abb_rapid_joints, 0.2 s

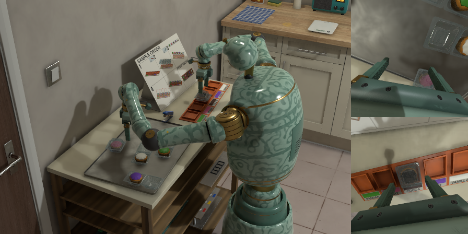R joints 123 66 -110 117 129 -103 78, 454 -315 81, 0 1 -100, 7 -100 -1, 79. L joints 85 30 -59 81 123 -138 -67, 593 199 67, 1 -1 -100, -29 96 -1, 104. Torso joints 236. Base. Camera -431 1733 1275, 39 -76 -53, -89 -45 -1
T_ROB_R: MoveAbsJ [123.0,65.7,-109.6,116.7,129.5,-103.0,77.5], vmax, fine, tool0;
T_ROB_R: g_MoveTo 78.7;
T_ROB_L: MoveAbsJ [85.0,29.5,-59.1,81.0,122.9,-137.7,-67.0], vmax, fine, tool0;
T_ROB_L: g_MoveTo 104.1;
Set_torso [236.1];
Set_base [0.0,0.0,0.0];

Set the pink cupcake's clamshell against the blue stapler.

T_ROB_R: MoveAbsJ [122.9,65.7,-109.6,116.6,129.5,-103.0,77.5], vmax, fine, tool0;
T_ROB_L: MoveAbsJ [87.8,30.1,-61.6,80.2,125.1,-136.5,-59.1], vmax, fine, tool0;
